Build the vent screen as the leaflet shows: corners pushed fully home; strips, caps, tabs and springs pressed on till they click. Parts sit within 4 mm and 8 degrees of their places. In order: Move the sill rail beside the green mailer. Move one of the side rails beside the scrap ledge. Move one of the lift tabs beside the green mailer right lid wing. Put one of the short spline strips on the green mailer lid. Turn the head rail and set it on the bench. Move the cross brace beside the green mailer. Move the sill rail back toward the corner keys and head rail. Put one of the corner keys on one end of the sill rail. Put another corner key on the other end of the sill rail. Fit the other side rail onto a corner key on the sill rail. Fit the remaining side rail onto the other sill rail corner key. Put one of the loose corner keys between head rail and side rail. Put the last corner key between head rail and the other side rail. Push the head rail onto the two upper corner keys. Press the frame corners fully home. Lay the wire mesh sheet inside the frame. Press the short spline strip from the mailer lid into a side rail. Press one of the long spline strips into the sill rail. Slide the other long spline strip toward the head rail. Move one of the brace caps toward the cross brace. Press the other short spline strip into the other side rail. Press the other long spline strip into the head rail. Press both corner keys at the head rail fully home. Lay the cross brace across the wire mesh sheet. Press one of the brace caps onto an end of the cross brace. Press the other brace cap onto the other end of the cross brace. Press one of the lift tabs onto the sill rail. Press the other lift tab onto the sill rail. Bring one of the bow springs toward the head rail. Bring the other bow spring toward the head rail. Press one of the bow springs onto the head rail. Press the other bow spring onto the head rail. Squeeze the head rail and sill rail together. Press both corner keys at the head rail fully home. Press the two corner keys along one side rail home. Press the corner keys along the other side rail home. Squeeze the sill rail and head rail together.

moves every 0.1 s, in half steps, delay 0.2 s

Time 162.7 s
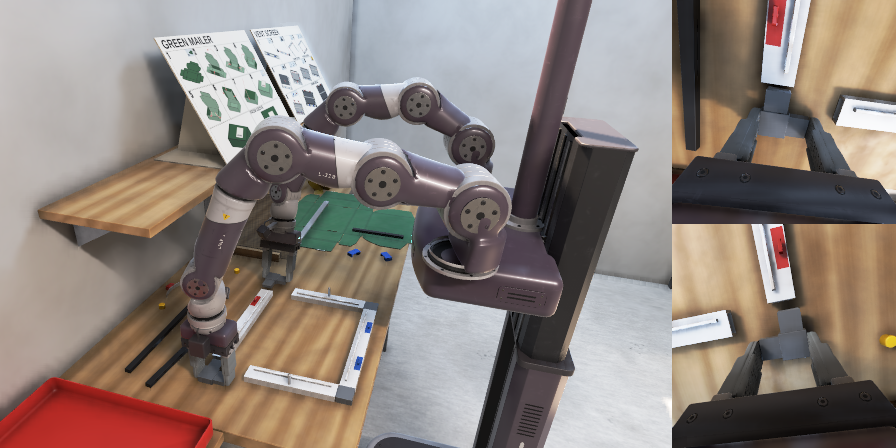C525 R469664505493597475403500526055e509549517 L446665419501600500596500471056e481548419

hold
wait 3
R504502498 L503500502499498502500
R505504496 L502504504499496502500
R506508495 L502506504499496502500
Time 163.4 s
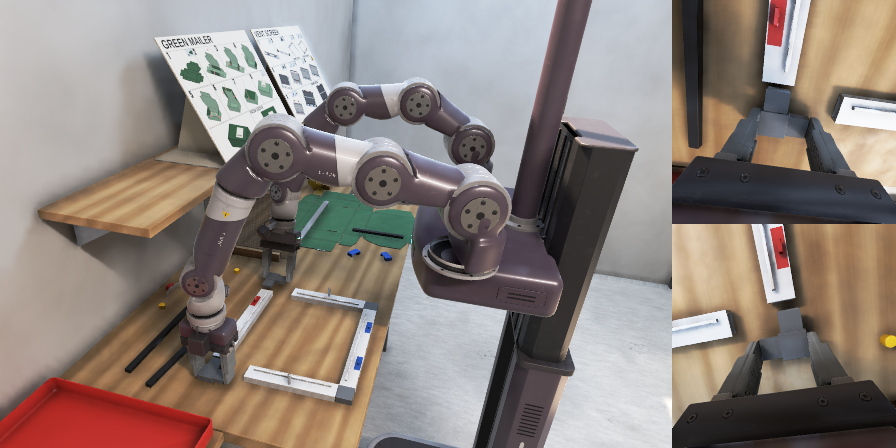C525 R469664505493597475403500526055e509549517 L446664419500600500596500471056e481547419

R508508493 L503504502499496502500
R505508494 L502500501
R504504495
hold
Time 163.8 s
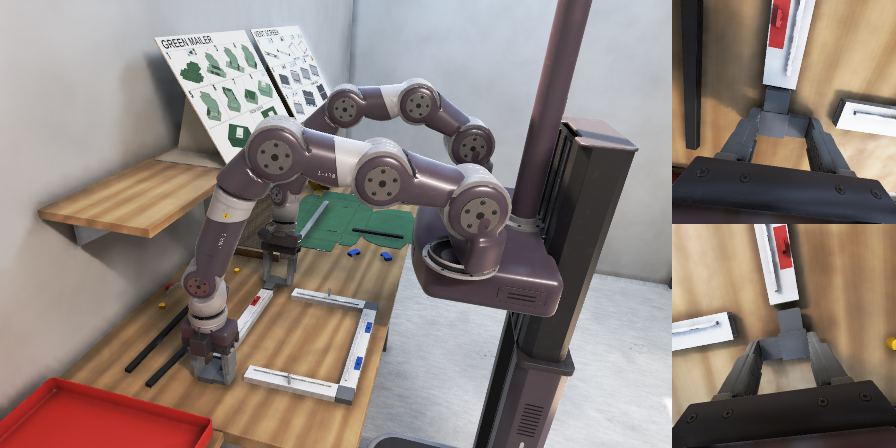C525 R470666504493597475403500526055e509551516 L446665419499600499597500474056e481548420

R503500500
L502500501500500500500
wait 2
R502498497 L504498505
R500498493 L504498508
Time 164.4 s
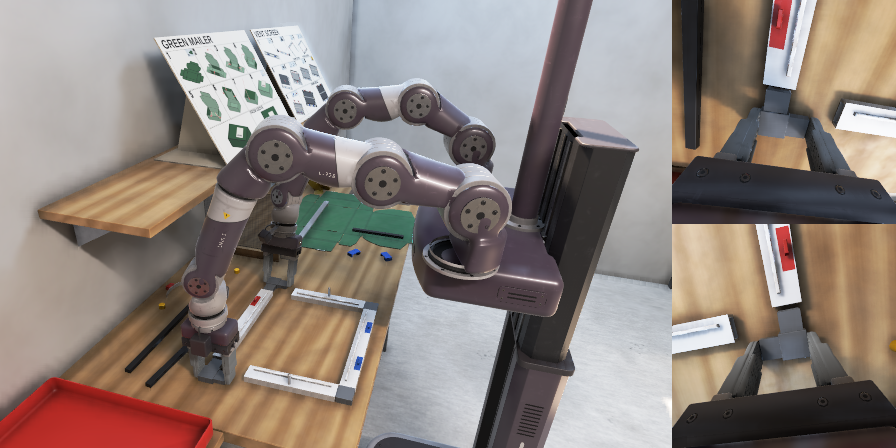C525 R470666503493597475403500526055e509551516 L446665419500600499597500474056e481548420

R500498490497500500500 L504498511503500500500
R500498490496498502500 L504498511506502499500
R500498490 L504498511503502500500
R499498492500500500500 L504498511497500500500
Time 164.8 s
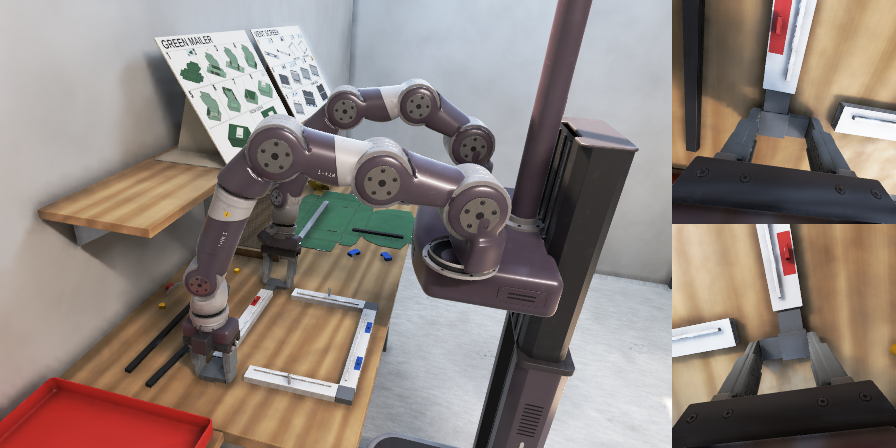C525 R469666502493596474403500526055e509551515 L446665421500600500597500474056e481548420

R500498490 L504498511497500500500
R500498490502502501500 L504498511499502502500
R500496490503500500500 L506496512499502502500
R500496490 L506496512497500500500
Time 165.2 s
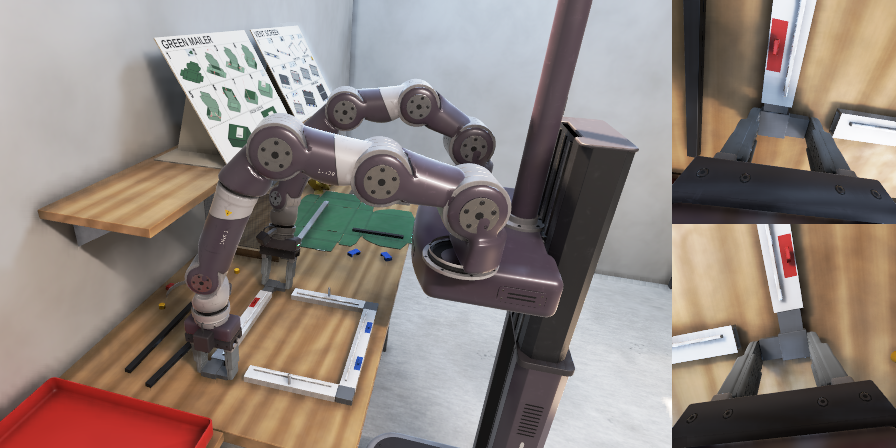C525 R469666500493596474403500526055e509551513 L447666423500600500596500474056e481548422

R498498489500498500500 L506498512500498500500
R496498485495496504500 L508500516504498498500
R495498484493496502500 L507500518506500499500
R496498482492498501500 L506498519507502498500
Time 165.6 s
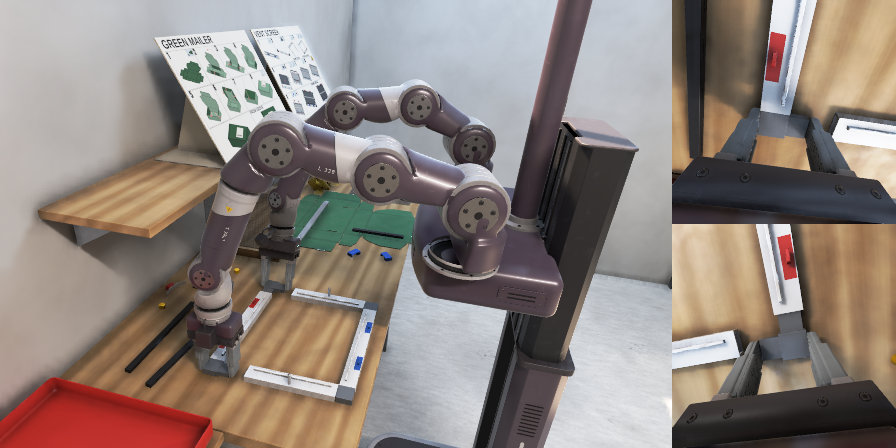C525 R469666498494597476403500526055e509551512 L447665424499600499597500474056e481547424

R497498480 L507498520504502498500
R497498483496498502500 L509498519
R498498486 L508498516503502500500
hold
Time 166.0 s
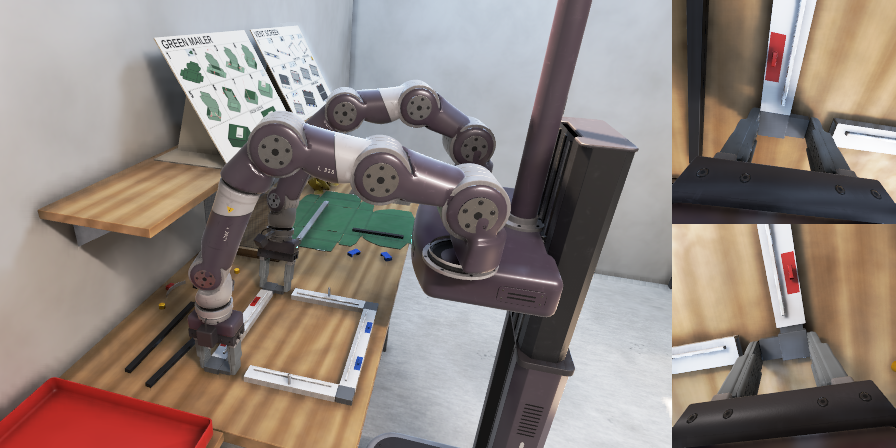C525 R468666497493596474403500526055e509551511 L447665426500600500596500474056e481547425

hold
R499498492497498500500 L505498506501500498500
R499496494 L505498504500500500500
R500496497499500502500 L505498504500500500500
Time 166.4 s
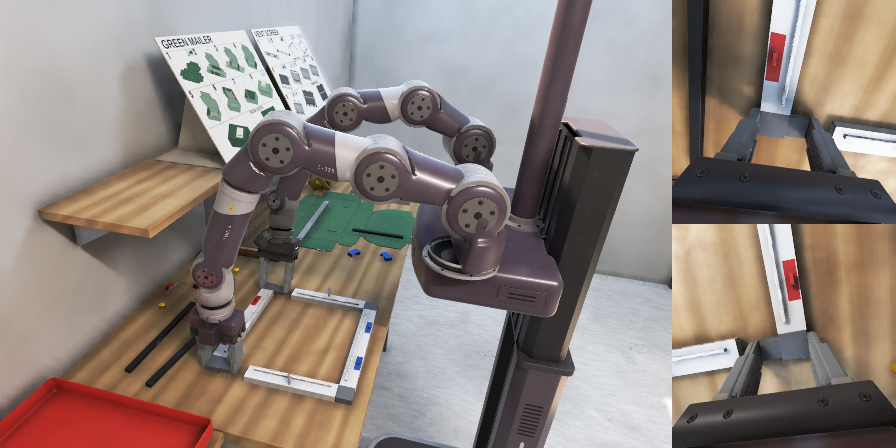C525 R468666496493596475403500526055e509551511 L448665427500600500596500474056e481547425

R503496500500502500500 L503498502
hold
R500498500 L503498502500498500500
hold
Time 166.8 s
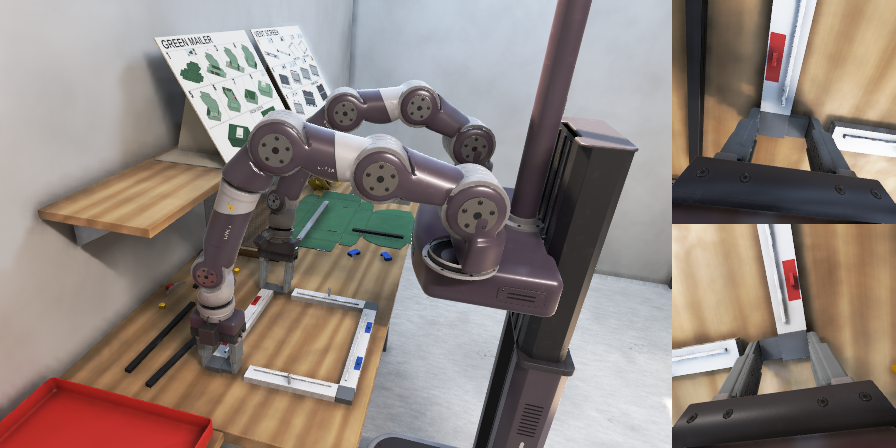C525 R468666496494597475403500526055e509551511 L448665427500600499597500474056e481547425

hold
R502496497499500502500 L508496496
R505496494499498502500 L514496491500498500500
R505496494 L514496491500496500500
